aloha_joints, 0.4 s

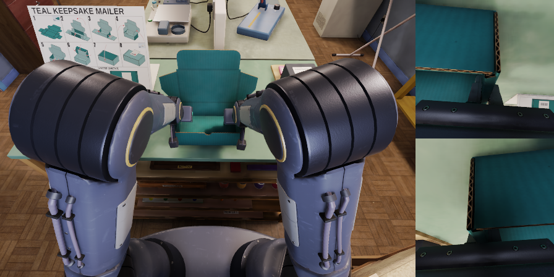R joints -60 42 -53 115 12 7 6, 524 -107 25, 60 -1 -80, 1 100 0, 9. L joints -61 41 -54 114 15 8 2, 527 103 37, 62 0 -79, 2 100 1, 10. Torso joints 453. Base. Head 0 54. Camera 43 0 577, 58 0 -81, 0 -100 0
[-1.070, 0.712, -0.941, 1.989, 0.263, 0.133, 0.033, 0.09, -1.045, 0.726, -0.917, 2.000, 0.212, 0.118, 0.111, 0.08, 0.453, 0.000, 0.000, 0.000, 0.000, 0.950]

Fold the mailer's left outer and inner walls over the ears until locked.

[-1.061, 0.713, -0.933, 1.990, 0.266, 0.127, 0.033, 0.04, -1.044, 0.732, -0.913, 2.002, 0.215, 0.104, 0.114, 0.00, 0.453, 0.000, 0.000, 0.000, 0.001, 0.950]
